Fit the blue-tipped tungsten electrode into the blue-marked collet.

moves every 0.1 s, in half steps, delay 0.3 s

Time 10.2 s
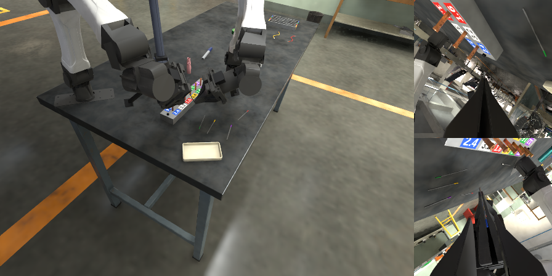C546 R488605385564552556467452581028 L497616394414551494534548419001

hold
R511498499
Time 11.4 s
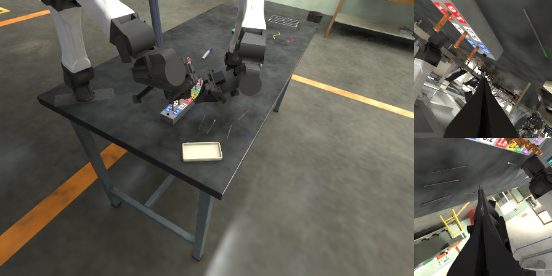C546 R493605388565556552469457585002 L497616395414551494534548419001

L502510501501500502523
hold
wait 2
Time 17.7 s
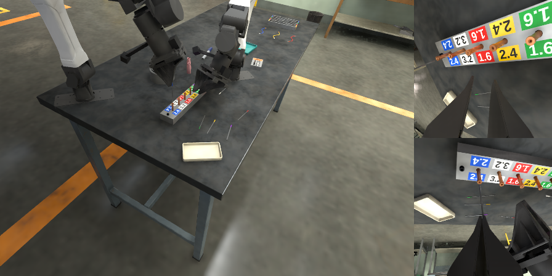C546 R477603396548588493513501599002 L498619412462583459572554543024

R507494498499500496500
R511492497
R507494498
R504496499499500498500
R504506499499500502500
R504514499501500504500
R504518499502500507500
R505522497
R504522499502500507500
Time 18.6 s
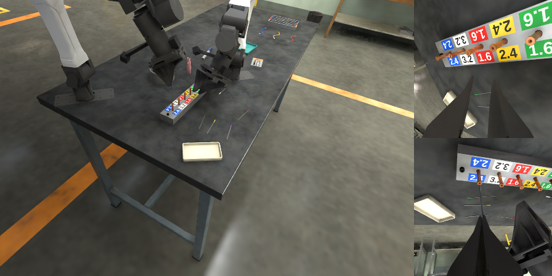C546 R477603396547588493513501599002 L498619412462583459572554543024

hold
hold
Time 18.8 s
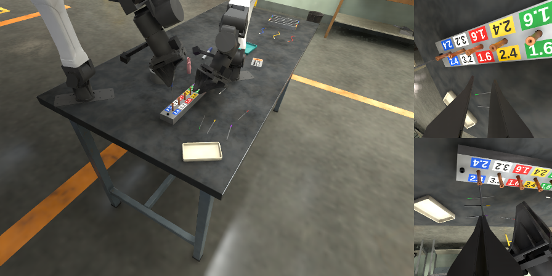C546 R477603396547588493513501599002 L498619412462583459572554543024

R502508499
hold
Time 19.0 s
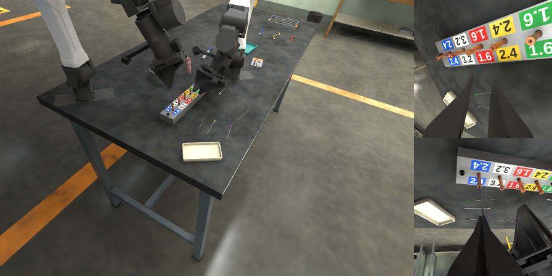C546 R477605396545589493513501599002 L498619412462583459572554543024

hold
R500508500501500498500
R500512500502500494500
R498522501500500492500
R496536501501500490500
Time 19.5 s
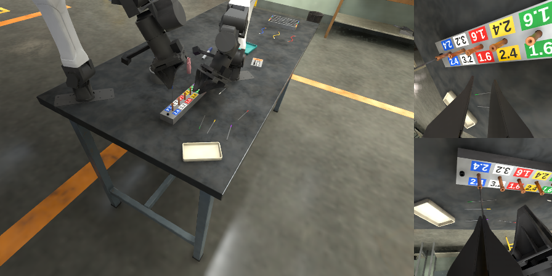C546 R477605396545589493513500599002 L498619412462583459572554543024

R496550501502500492500
R496564501503500497500
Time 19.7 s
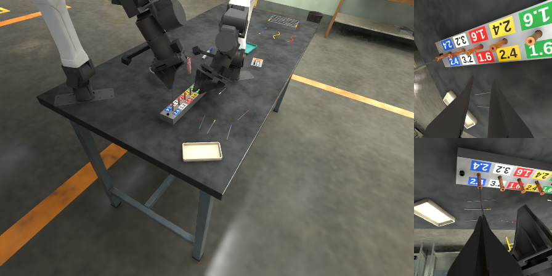C546 R477605396545589493513500599002 L498619412462583459572554543024

R498564499504500499500
R498558499
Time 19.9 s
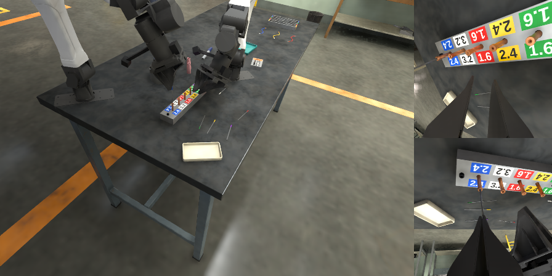C546 R476607396547588493514500599002 L498619412462583459572554543024

R500550500
R500544500
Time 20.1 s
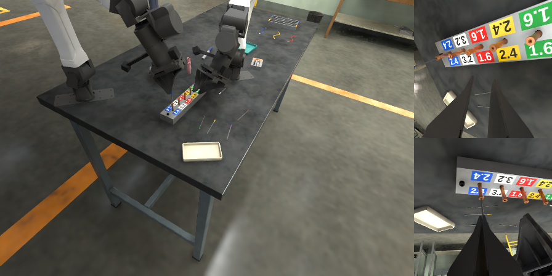C546 R476611396547588493514500599002 L498619412462583459572554543024

hold
hold
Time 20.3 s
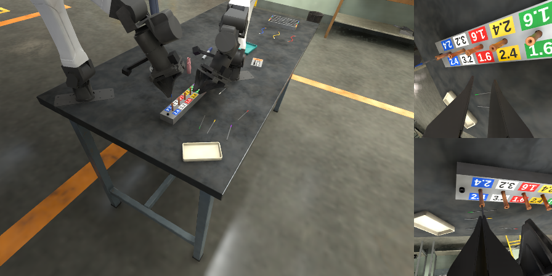C546 R476614396548588494514500599002 L498619412462583459572554543024

hold
R500500500500500500500
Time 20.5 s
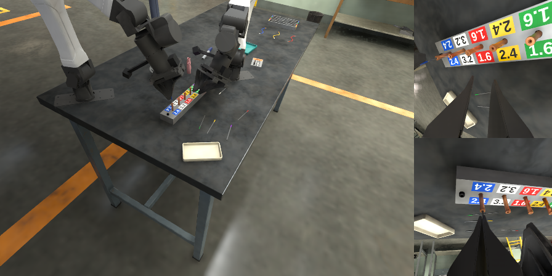C546 R476616396548587494514499599002 L498619412462583459572554543024

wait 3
R500500500500500500529
hold
hold
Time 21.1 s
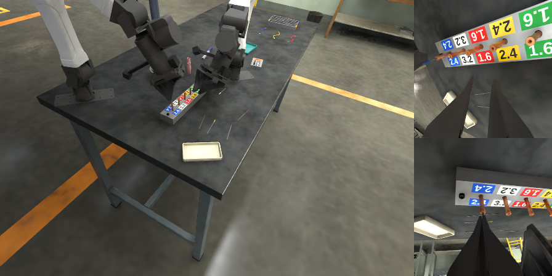C546 R476616396548587494514499599002 L498619412462583459572554543024

hold
R500496500 L500498500
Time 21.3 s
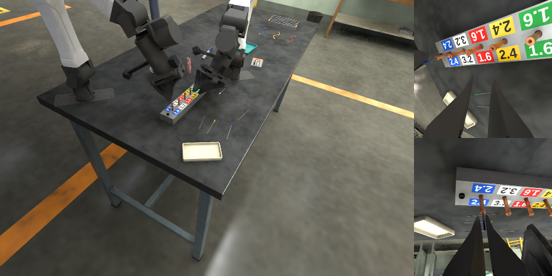C546 R476616396548587494514500599008 L498619412462583459572554543024

R504454499501500498500 L506472516
R509396496499500496500 L513440535495502503500
R511352497 L523420560
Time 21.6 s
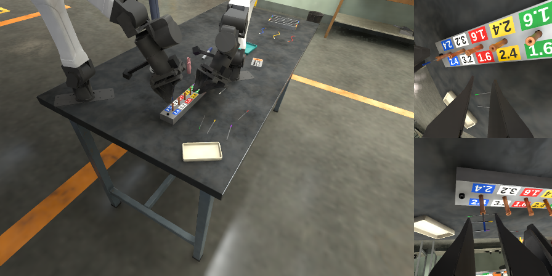C546 R476616396548587494514500599031 L498619412462583459572554543024

R511326499499500498500 L530412581
R499354502 L527426578
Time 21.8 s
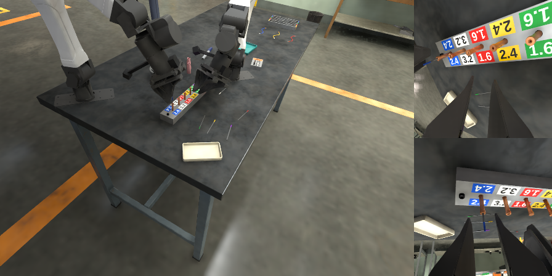C546 R476616396548588494514499599031 L498618412462583459572554543024

R479410509 L522452564
hold
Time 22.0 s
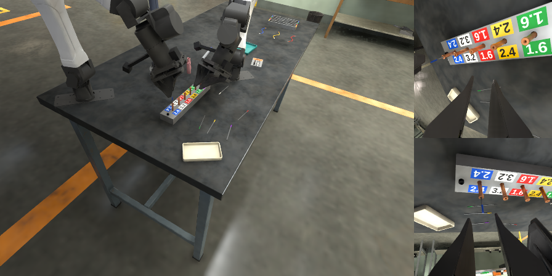C546 R479607395550586493514500599031 L499613414461581456572556541024

hold
hold
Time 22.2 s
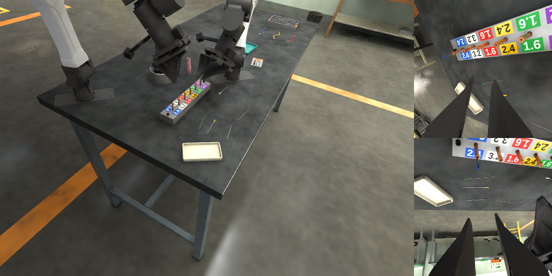C546 R482596394555583492513501599031 L500608417461580454571558540024

hold
L499490504
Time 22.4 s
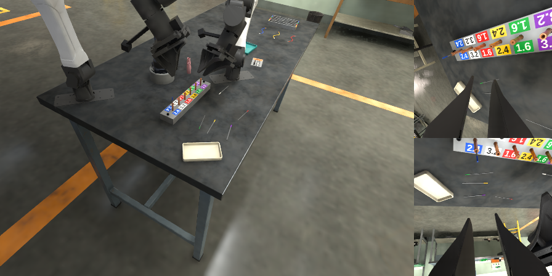C546 R480591395553585493513500599031 L502606422461581456572557541024

hold
hold
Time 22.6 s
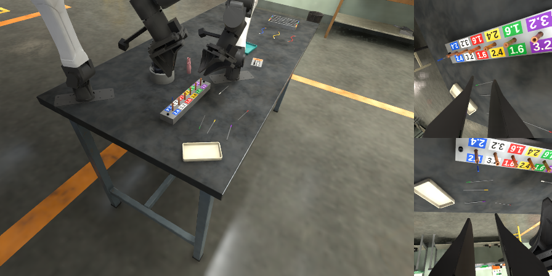C546 R478592396550586493513500599031 L502607423462582458572555542024

R501496502501502502500
hold
